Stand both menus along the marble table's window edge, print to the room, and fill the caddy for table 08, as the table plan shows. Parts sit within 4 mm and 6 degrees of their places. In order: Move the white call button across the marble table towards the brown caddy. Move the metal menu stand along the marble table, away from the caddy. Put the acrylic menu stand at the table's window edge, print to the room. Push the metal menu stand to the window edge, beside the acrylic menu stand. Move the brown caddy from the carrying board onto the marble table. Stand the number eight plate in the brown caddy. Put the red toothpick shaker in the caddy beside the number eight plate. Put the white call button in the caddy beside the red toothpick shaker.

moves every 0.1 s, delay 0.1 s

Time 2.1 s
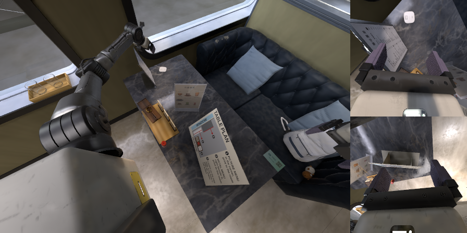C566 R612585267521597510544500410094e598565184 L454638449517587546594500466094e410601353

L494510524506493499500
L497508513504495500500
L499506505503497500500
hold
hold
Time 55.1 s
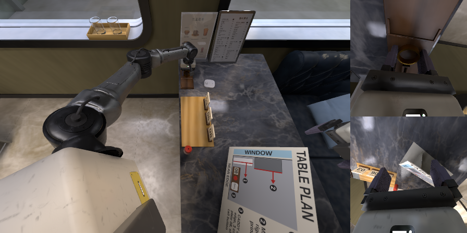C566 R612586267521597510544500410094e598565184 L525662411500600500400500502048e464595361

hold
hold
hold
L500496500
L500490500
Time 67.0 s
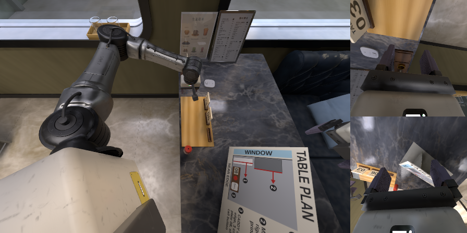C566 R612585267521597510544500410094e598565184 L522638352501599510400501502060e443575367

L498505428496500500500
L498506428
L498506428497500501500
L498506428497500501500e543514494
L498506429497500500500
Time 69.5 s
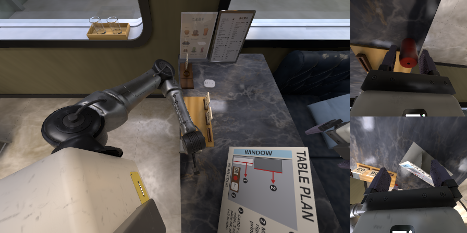C566 R612586267521597510544500410094e598565184 L519655275500600500400500502049e487601351

hold
hold
hold
L500493500500500500492
L500486503
L501481518
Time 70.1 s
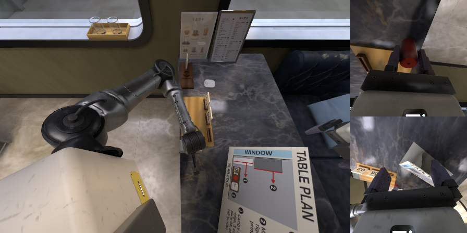C566 R612586267521597510544500410094e598565184 L519655275499600499400499502039e487600351

L502481535
L502484554
L501487565e448468527
L501491571
L502493572
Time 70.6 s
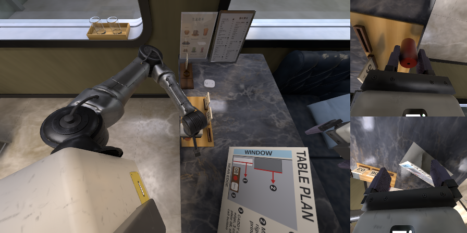C566 R612586267521597510544500410094e598565184 L520646295499600499400499502039e472588361

L503494572500499499500
L503495572
L502496572
L502496572
L502497572
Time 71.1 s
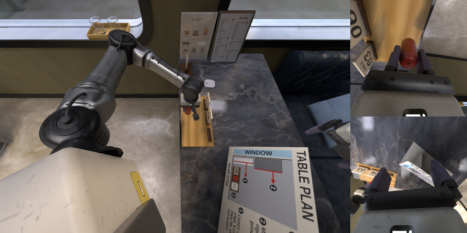C566 R612586267521597510544500410094e598565184 L521643333500600499400500502039e449579366

L503497572e490490501
L503498572
L503498572
L502500572
L503502571
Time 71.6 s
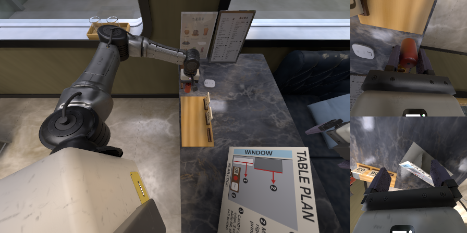C566 R612585267521597510544500410094e598565184 L523642370500600499400500502039e444575367

L503503569
L503504563
L503506552
L503509540
L502511524
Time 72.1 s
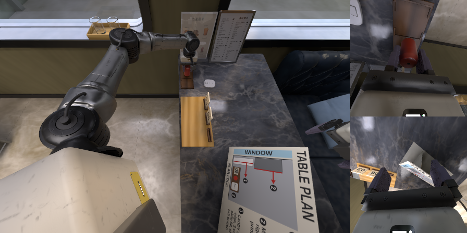C566 R612585267521597510544500410094e598565184 L524643404500600499400500502039e454578366

L502510512
hold
L501503500
hold
L500500500500499500500
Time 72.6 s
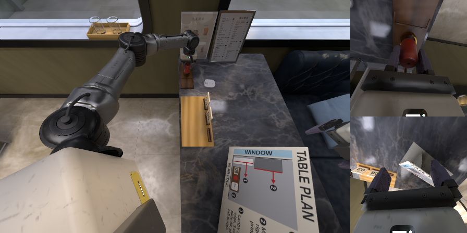C566 R612585267521597510544500410094e598565185 L524647411500600499400500502039e460581365

hold
hold
L501502499e502497500
L501504499
L501504500
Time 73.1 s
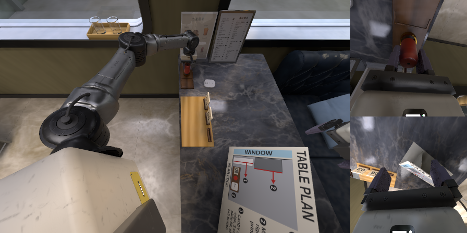C566 R612586267521597510544500410094e598565184 L524647411500600499400500501039e460580365

L501505500
L501505499
L500506499
L500507500
L500508500
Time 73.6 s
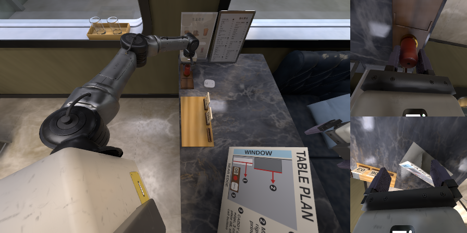C566 R612586267521597510544500410094e598565184 L525650411500600499400500501039e461582365

L500506500
L500504500
hold
hold
L500501500500500500510
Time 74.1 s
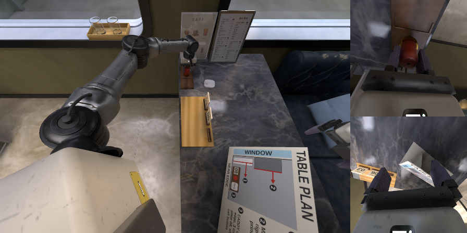C566 R612586267521597510544500410094e598565184 L525653411500600499400500501039e462583364

hold
hold
hold
hold
hold
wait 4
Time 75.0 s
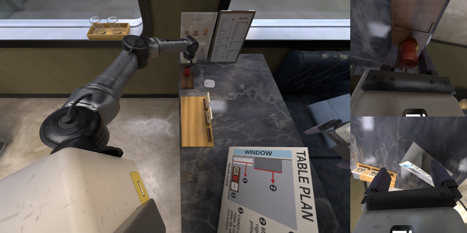C566 R612586267521597510544500410094e598565184 L525653411500600499400500501049e462583364

L500496500
L500491500
L502481499501501500500
L506470497502502500500
L519468489503503500540
L537477479505505500540
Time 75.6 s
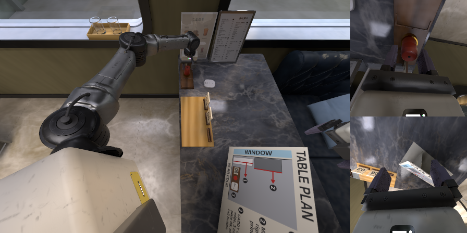C566 R612586267521597510544500410094e598565184 L526646410500600501400500502049e460580365

L552493473506506500540e531496494
L558510473507507499540e542503490
L554522477506506499539
L547529481505505499500
L538529485504503499500
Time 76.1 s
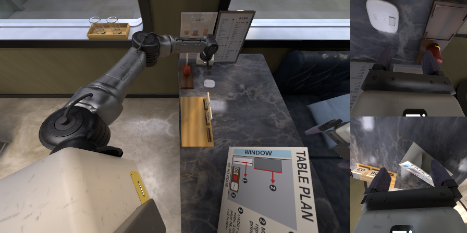C566 R612586267521597510544500410094e598565184 L550644398501599511401500512073e476579361

L530524486503502500500
L521517489502501500500
L513511492
L506506496
hold
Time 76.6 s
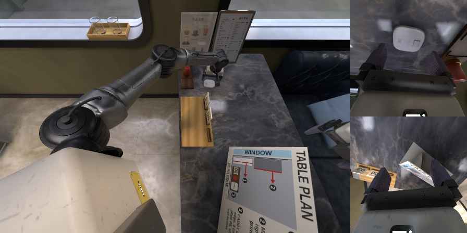C566 R612586267521597510544500410094e598565184 L564655391502599515401500516094e491586354

hold
hold
L500505501
L499510501
L500516502
L500518503500500500470
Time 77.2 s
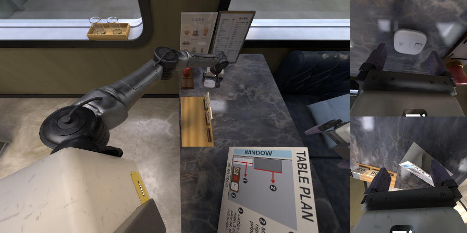C566 R612586267521597510544500410094e598565184 L564658391502599515401500516094e492588353

L500516502
L500511501
hold
hold
hold
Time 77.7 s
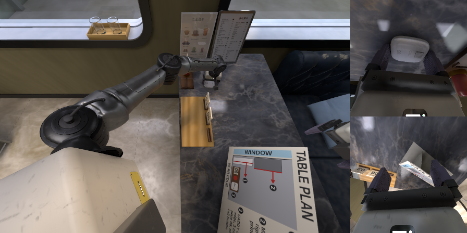C566 R612586267521597510544500410094e598565184 L564664392502599515401500516077e495592350

hold
hold
hold
L500495500500499500500
L500490500500496500500
L498488500500487500500
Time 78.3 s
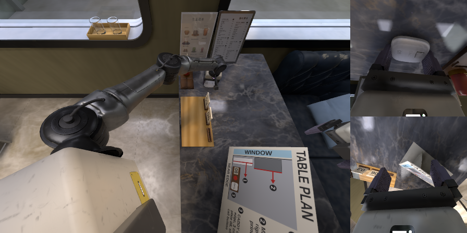C566 R612586267521597510544500410094e598565184 L564663392502599515401500515072e494592350

L494489499500477500500e496489506
L489490497500466500500
L484491495500459500500
L480492493500456500500
L477494493499456500500
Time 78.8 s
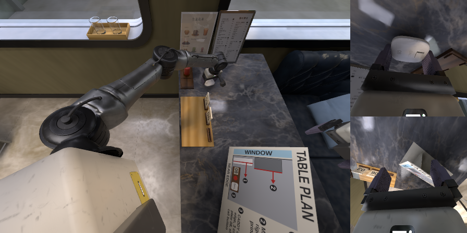C566 R612585267521597510544500410094e598565184 L559658391494599515408500462072e491587353

L476495494499455500500
L475497494499455500500
L476497493500455500500e479496509
L475498494500454500500e479495509
L476498495500454500500e478497508
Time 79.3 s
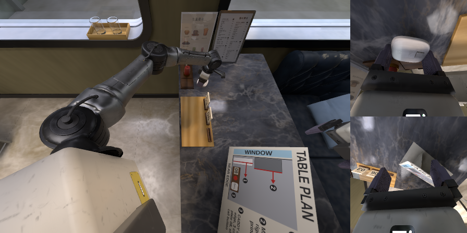C566 R612586267521597510544500410094e598565184 L547655387486599506463501407072e480586359

L476499496499455500500e478498508
L476499497499455500500
L477499498499455500500
L478499498500455500500
L479500499500455500500
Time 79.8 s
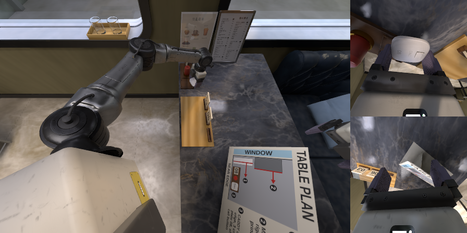C566 R612585267521597510544500410094e598565184 L534655386486599494542500409072e468584363

L480501501500455500500
L482501503500455500500
L486502504499458500500e483497503
L490503505499462500500
L495504506500469500500
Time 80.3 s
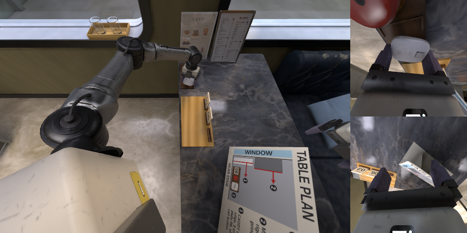C566 R612586267521597510544500410094e598565184 L525655387495599485594500466072e456584365

L498506505500476500500
L500507504500484500500
L500506502500491500500
L501503501501496500500
hold
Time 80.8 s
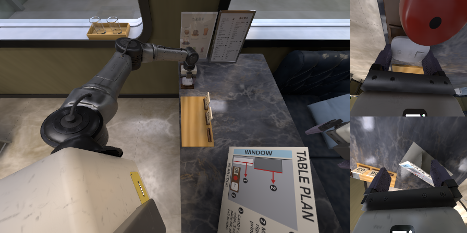C566 R612585267521597510544500410094e598565184 L524658389500599485600500498072e454585365

hold
L500500500
hold
L500502500
L499503500499499500500
L500505500
L500506500500500500500
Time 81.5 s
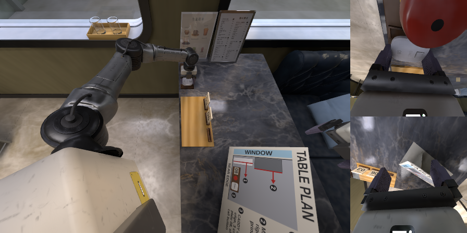C566 R612585267521597510544500410094e598565184 L524659389500599485600500499072e454586365

L500506500
L500504500
L500502500
hold
hold
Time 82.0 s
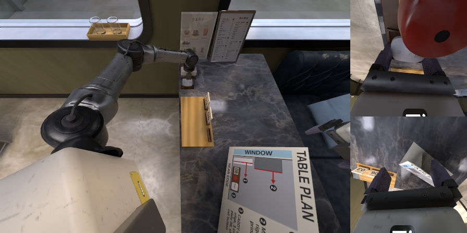C566 R612586267521597510544500410094e598565184 L525661389500599485600500499072e455587365

L499502500500500500514
hold
hold
hold
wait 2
L500496500
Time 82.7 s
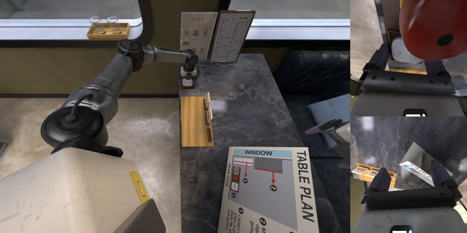C566 R612586267521597510544500410094e598565184 L524661389500599485600500499086e455587365

L500489501
L501476501
L504461499
L508450491
L512446480e495476504
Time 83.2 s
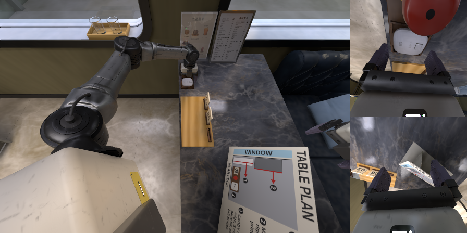C566 R612585267521597510544500410094e598565184 L525655389500599485600500499086e453583365

L514452474
L513462474
L510478480
L507494487
L503503494
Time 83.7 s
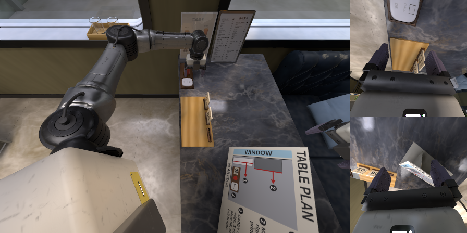C566 R612586267521597510544500410094e598565184 L531631378500599485600500499086e452575367

L501504498
hold
hold
hold
hold
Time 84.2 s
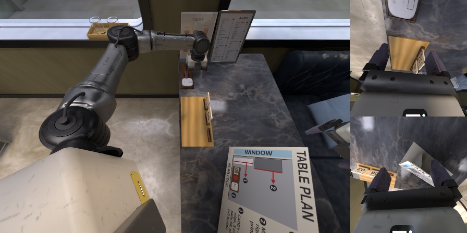C566 R612586267521597510544500410094e598565184 L532632377500599485600500499086e453575367

hold
hold
hold
hold
hold
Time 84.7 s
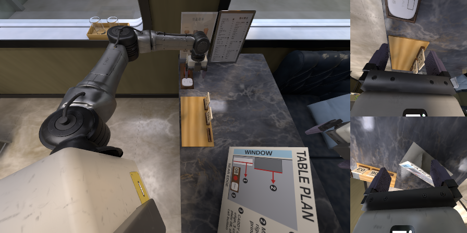C566 R612586267521597510544500410094e598565184 L532632377500599485600500499086e453575367

done
